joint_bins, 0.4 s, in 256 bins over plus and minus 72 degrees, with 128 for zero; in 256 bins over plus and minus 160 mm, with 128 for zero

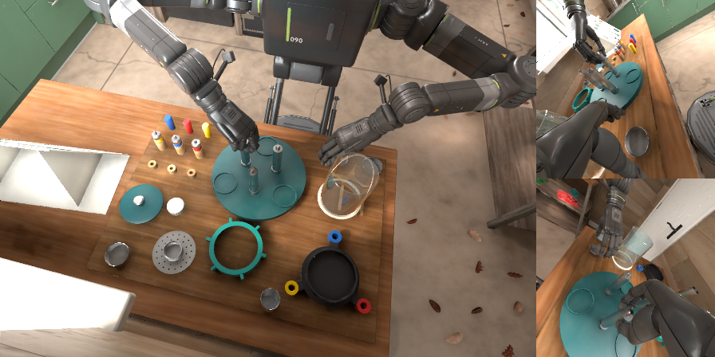R joints 124 52 -115 117 112 -44 -14, 432 -118 131, -1 0 -100, 35 94 0, 15, tips 16 33 124, 25 62 125, 7 64 125, -10 40 59, -21 40 54. L joints 80 67 -76 134 84 -56 -1, 356 146 64, 0 0 -100, -39 92 0, 96, tips 15 12 123, 21 -106 124, 4 -106 125, -13 -107 122, -28 -104 102. Torso joints 210. Base. Camera 828 24 755, -44 -8 -89, -21 98 1

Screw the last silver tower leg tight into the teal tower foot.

135 124 126 145 73 115 230 1 128 128 128 128 128 128 128 128 128 128 129 126 128 129 126 128 128 128 128 128 128 128 255 128 128 128 128 128 128 128 128 128 128 128 128 128 128 128 127 128 128 128
